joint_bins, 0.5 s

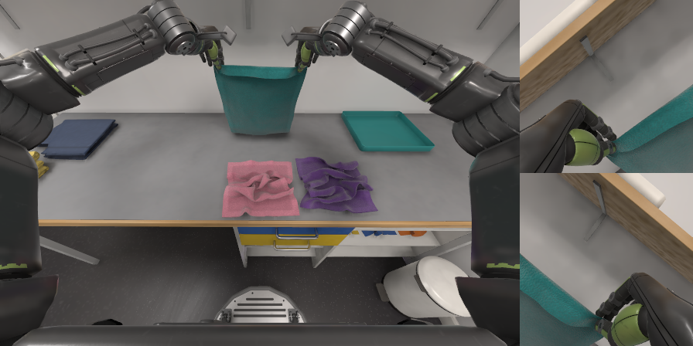R joints 103 30 -85 77 50 -54 53, 709 -125 1160, 51 7 -86, 85 10 51, 1, tips 15 35 124, 22 51 126, 5 51 127, -13 47 122, -27 49 110. L joints 108 31 -92 77 53 -51 56, 710 127 1162, 51 -7 -86, -85 10 -52, 0, tips 15 -43 125, 22 -56 127, 1 -52 127, -13 -47 121, -28 -49 109. Torso joints 377. Base. Head 0 49. Camera 103 0 1343, 66 0 -75, 0 -100 0

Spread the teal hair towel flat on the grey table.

143 123 138 120 121 124 125 0 128 128 128 128 128 128 128 128 128 128 128 128 128 128 128 145 124 134 119 125 127 127 0 128 128 128 128 128 128 128 128 128 128 128 128 128 128 128 129 128 128 128 128 128
